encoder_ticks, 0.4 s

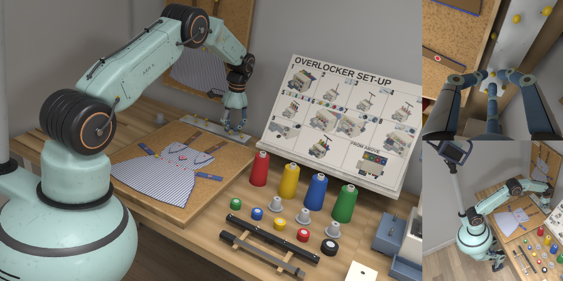R joints 6 51 64 2 58 3, 614 -65 34, -2 2 -100, 99 -17 -2, 20, tips 0 -18 146, 16 9 146, -16 9 146. Torso joints 262. Base. Camera -525 -574 668, 78 40 -49, 50 -86 9
2118,2624,2778,2073,2705,2077,20,0,-18,146,16,9,146,-16,9,146,262,0,0,2048

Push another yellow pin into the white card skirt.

2114,2631,2793,2062,2674,1991,21,0,-18,146,16,9,146,-16,9,146,262,0,0,2048
